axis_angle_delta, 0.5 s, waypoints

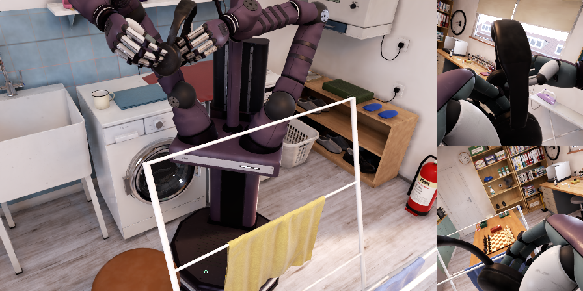R 486 -88 1424, -14 84 -52, 97 22 11, 27, tips 15 19 140, 20 61 141, 4 62 140, -13 60 136, -27 58 121. L 361 -92 1394, 36 -79 -49, -93 -25 -27, 28, tips 16 -14 140, 21 -57 141, 4 -58 141, -12 -58 136, -27 -54 121. Camera 1227 218 1667, -82 -18 -54, -22 97 1

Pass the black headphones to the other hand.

right position: 0.0 0.0 0.1; rotation: 0.18 0.94 -0.30 0.3; gripper: 4.6; thumb: 0.0 -1.1 0.0; index: 0.0 1.3 -0.1; middle: 0.0 1.2 0.0; ring: 0.0 1.4 0.0; little: 0.0 1.4 0.0
left position: 0.0 0.0 0.0; rotation: -0.23 0.52 0.82 0.2; gripper: 1.3; thumb: 0.2 -3.5 -0.9; index: -0.1 1.8 -0.7; middle: 0.0 1.0 -0.4; ring: 0.0 0.5 -0.2; little: 0.0 0.0 0.0
